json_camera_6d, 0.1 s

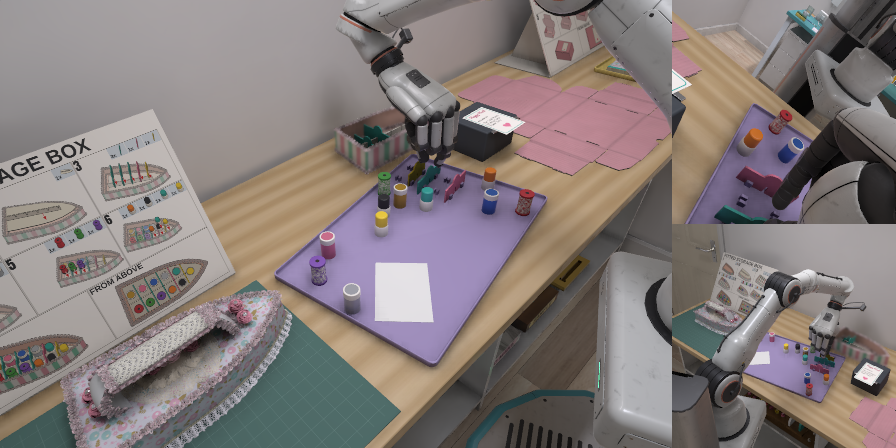R 194 -139 937, 13 80 58, 73 33 -61, 2, tips 21 49 177, 22 84 179, 9 61 105, -14 57 94, -31 55 84. Base. Camera 570, -5 -77 -64
{"arm": {"position": [0.194, -0.139, 0.937], "rotation": [0.677, -0.501, 0.539, 0.725, 0.326, -0.606], "gripper": 0.002, "thumb": [0.021, 0.049, 0.177], "index": [0.022, 0.084, 0.179], "middle": [0.009, 0.061, 0.105], "ring": [-0.014, 0.057, 0.094], "little": [-0.031, 0.055, 0.084]}, "base": [0.000, 0.000, 0.000]}

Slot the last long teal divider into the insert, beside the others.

{"arm": {"position": [0.195, -0.135, 0.940], "rotation": [0.676, -0.501, 0.541, 0.726, 0.326, -0.606], "gripper": 0.001, "thumb": [0.021, 0.050, 0.177], "index": [0.023, 0.084, 0.178], "middle": [0.009, 0.061, 0.105], "ring": [-0.014, 0.057, 0.094], "little": [-0.030, 0.056, 0.084]}, "base": [0.000, 0.000, 0.000]}
